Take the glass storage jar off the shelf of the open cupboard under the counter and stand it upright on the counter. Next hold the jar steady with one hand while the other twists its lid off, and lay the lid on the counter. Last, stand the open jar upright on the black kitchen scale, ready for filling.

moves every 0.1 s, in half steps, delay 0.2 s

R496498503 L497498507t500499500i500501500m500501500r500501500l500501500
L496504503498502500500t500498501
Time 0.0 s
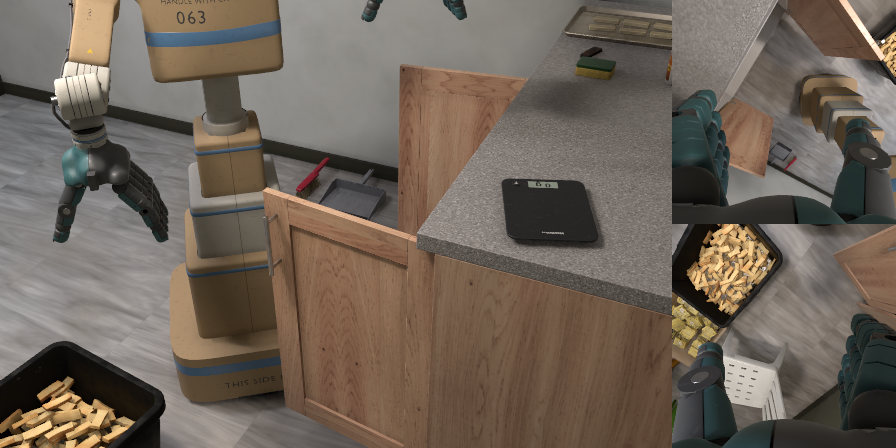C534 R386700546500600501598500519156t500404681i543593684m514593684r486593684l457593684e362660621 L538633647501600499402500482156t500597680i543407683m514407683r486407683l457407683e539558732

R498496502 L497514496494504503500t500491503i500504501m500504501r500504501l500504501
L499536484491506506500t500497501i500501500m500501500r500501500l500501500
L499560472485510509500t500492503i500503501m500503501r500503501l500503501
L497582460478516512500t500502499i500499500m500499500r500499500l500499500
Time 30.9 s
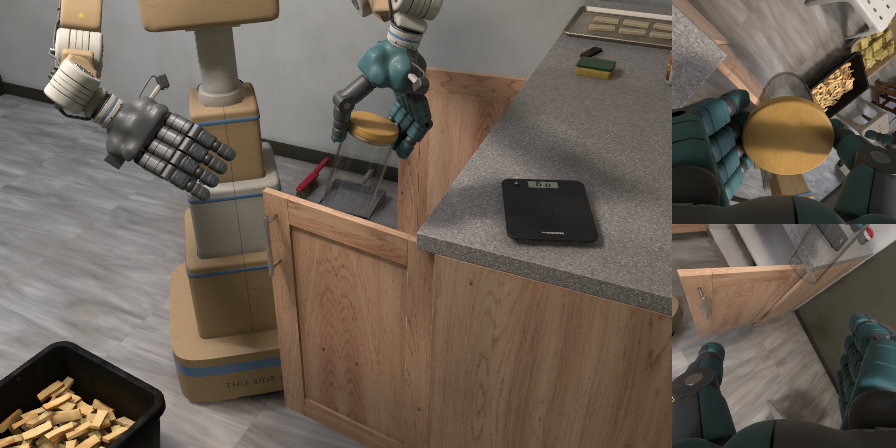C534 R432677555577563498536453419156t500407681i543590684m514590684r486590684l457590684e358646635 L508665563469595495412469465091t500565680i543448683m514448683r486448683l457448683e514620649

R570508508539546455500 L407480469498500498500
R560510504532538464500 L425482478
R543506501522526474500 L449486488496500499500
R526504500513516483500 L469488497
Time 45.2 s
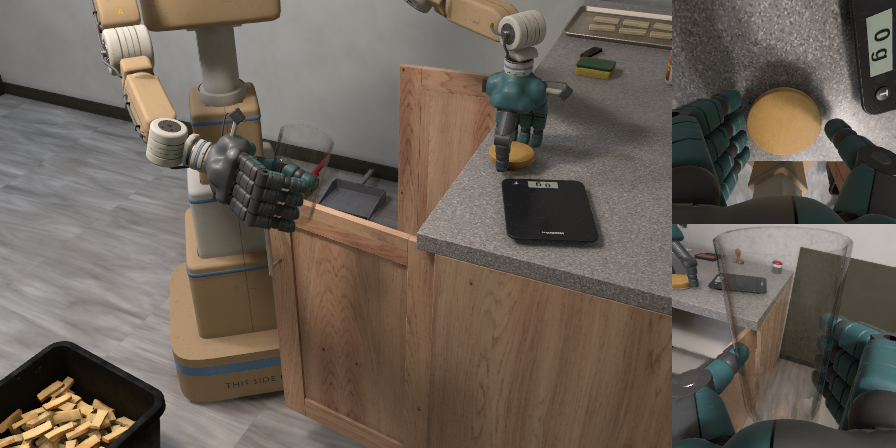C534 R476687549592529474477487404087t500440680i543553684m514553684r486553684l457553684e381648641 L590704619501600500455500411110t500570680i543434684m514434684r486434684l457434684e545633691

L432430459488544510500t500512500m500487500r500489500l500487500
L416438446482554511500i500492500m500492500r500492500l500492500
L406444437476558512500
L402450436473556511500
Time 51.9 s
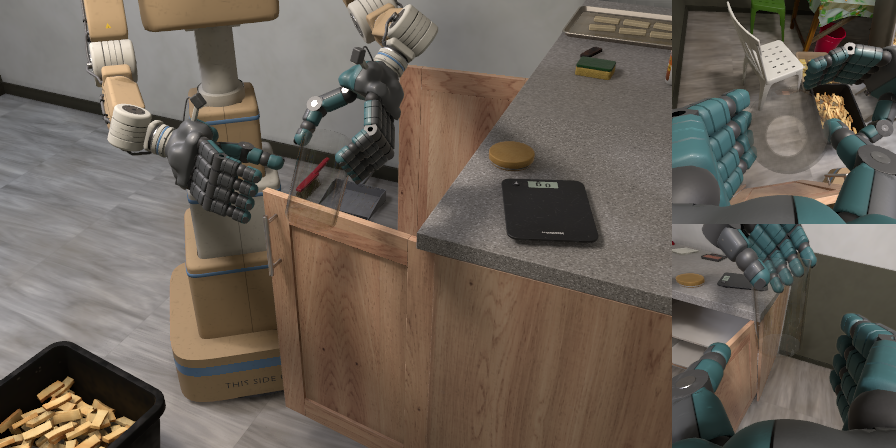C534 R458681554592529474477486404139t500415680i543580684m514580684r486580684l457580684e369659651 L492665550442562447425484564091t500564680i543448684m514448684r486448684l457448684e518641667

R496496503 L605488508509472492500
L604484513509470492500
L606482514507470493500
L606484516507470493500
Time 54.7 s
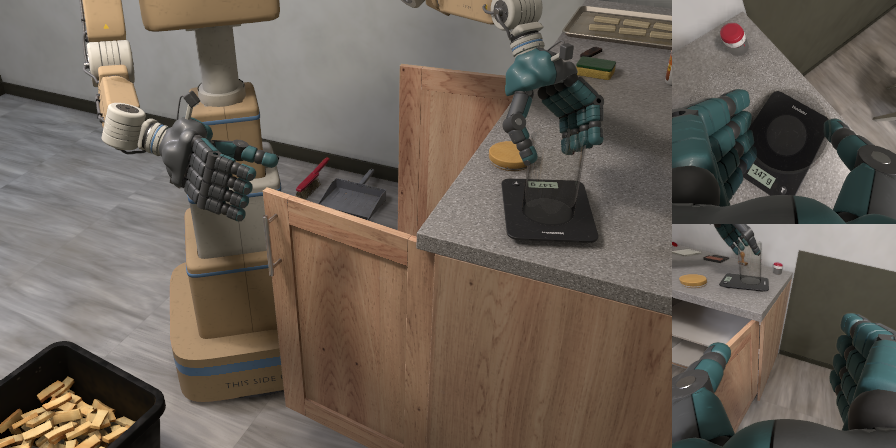C534 R455680554592528474477486404139t500415680i543580684m514580684r486580684l457580684e367659651 L597673561525579443409500459092t500565680i543447684m514447684r486447684l457447684e539624672

Lt500502500i500497500m500497500r500497500l500497500
Lt500508500i500488500m500488500r500487500l500488500
L495492505t500515500i500483500m500483500r500483500l500483500
L490484512t500518501i500481500m500481500r500481500l500481500
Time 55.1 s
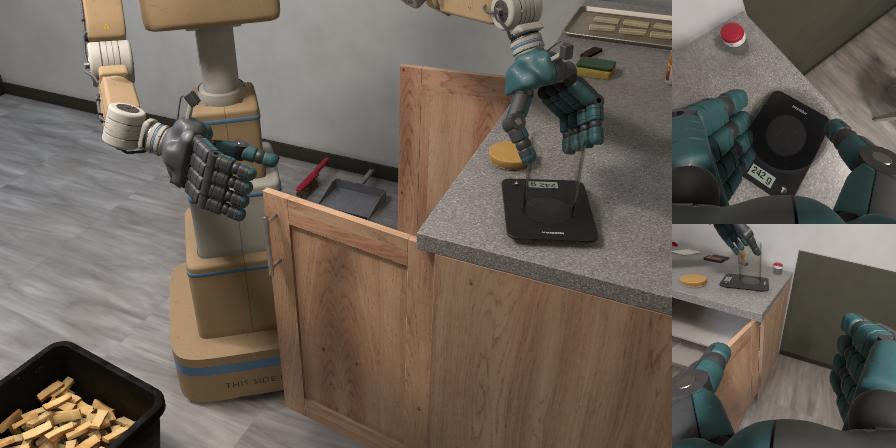C534 R455680554592528474477486404139t500415680i543580684m514580684r486580684l457580684e367659651 L597673561525578443409500459097t500568680i543445684m514445684r486445684l457445684e539624673

L486470523i500484500m500484500r500484500l500484500
L480444538t500508500i500489499m500489499r500489499l500489499
L474426551500502500500t500502500
L470416560t500499500
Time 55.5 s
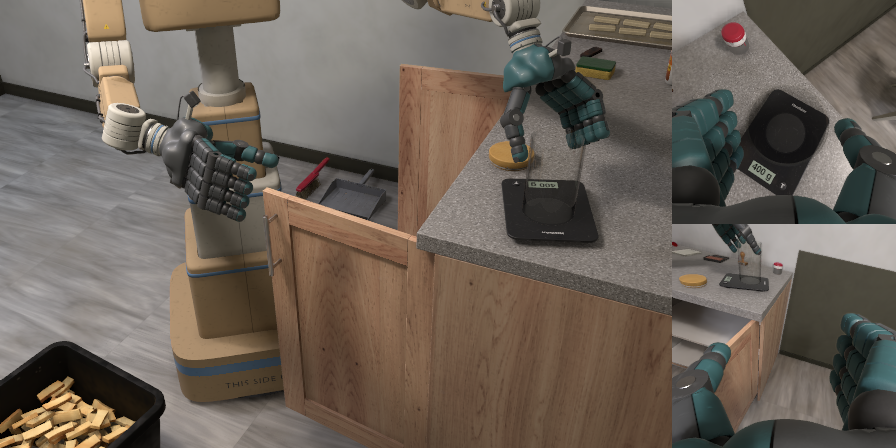C534 R455680554592528474477487404139t500415680i543580684m514580684r486580684l457580684e367659651 L596670563525578443409500459132t500583680i543425684m514425684r486425684l457425684e541625676

L470418560i500499500m500499500r500499500l500499500
L475436545
L484458527
L492478512
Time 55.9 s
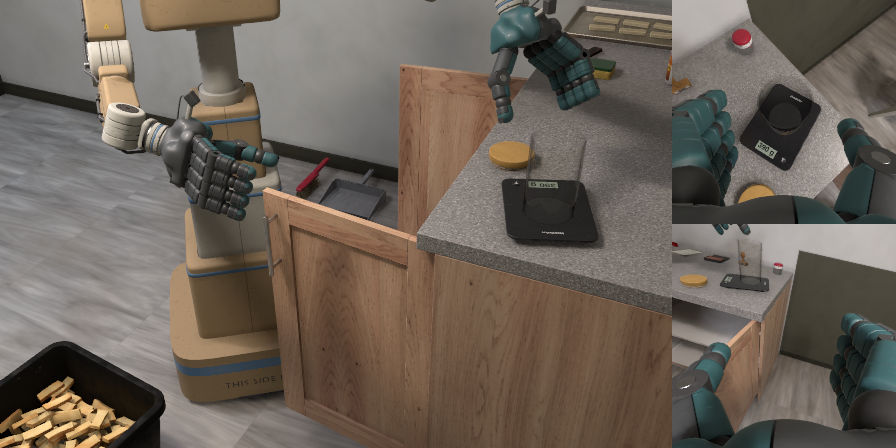C534 R455680555592528474477486404139t500415680i543580684m514580684r486580684l457580684e367659651 L591654575526578443409500459140t500585681i543419683m514419683r486419683l457419683e549625690

hold
hold
L497494505
hold
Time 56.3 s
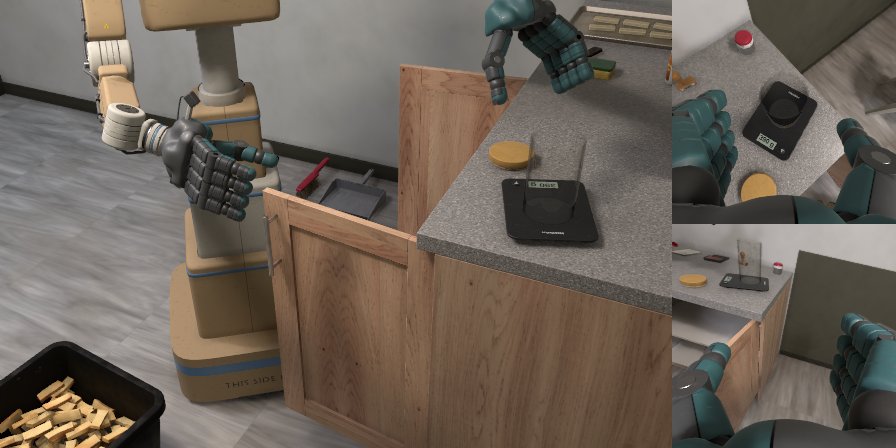C534 R455680554592529474477487404139t500415680i543580684m514580684r486580684l457580684e367659651 L589649578525578443409500459139t500584681i543419683m514419683r486419683l457419683e551623693

hold
hold
hold
hold
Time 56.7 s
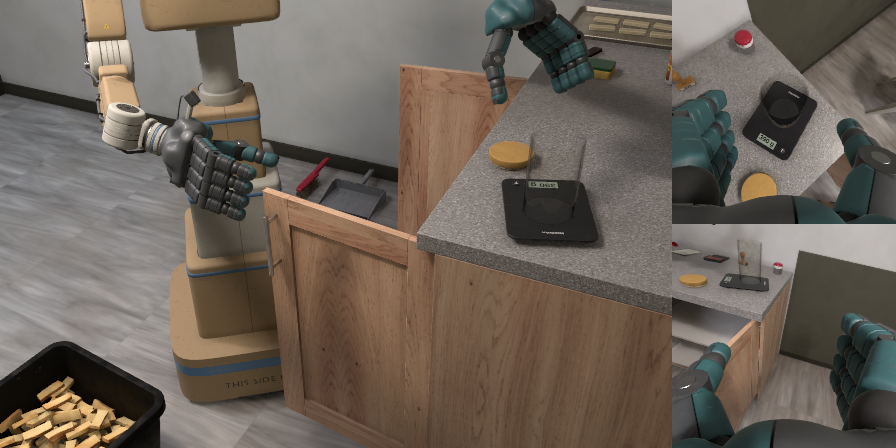C534 R455680554592528474477486404139t500415680i543580684m514580684r486580684l457580684e367659651 L589649578525578443409500459139t500584681i543419683m514419683r486419683l457419683e551623693

hold
hold
hold
hold
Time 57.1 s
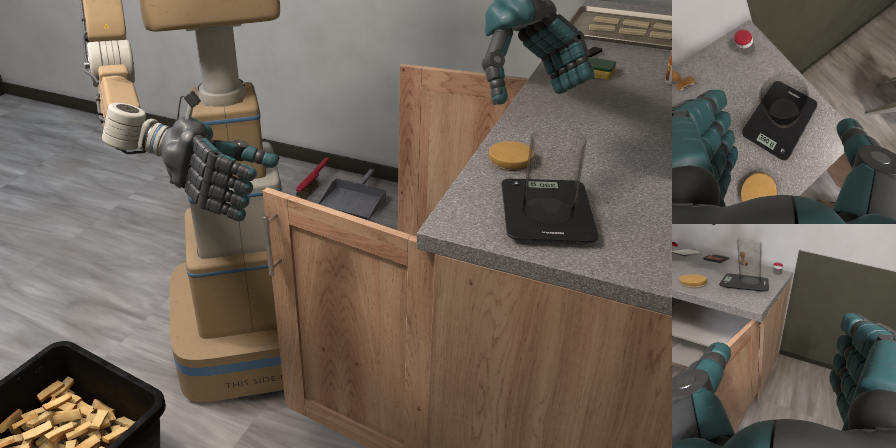C534 R455680554592528474477486404139t500415680i543580684m514580684r486580684l457580684e367659651 L589649578525578443409499459139t500584681i543419683m514419683r486419683l457419683e551623693

hold
hold
hold
hold
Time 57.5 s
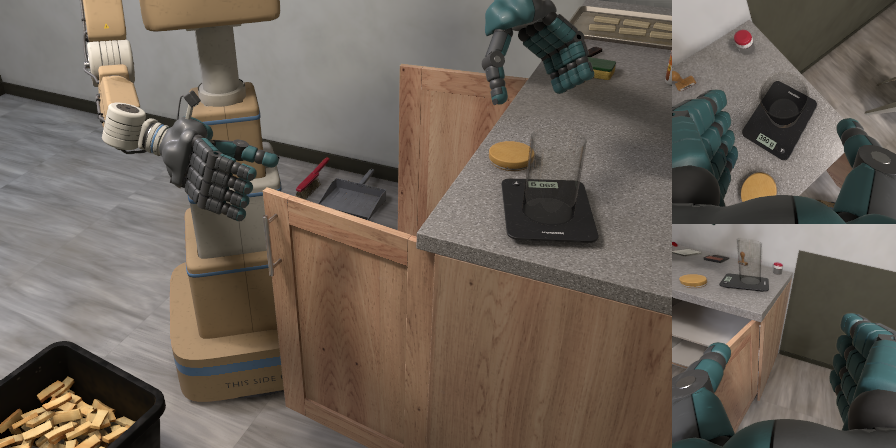C534 R455680554592528474477486404139t500415680i543580684m514580684r486580684l457580684e367659651 L589649578525578443409499459139t500584681i543419683m514419683r486419683l457419683e551623693

done
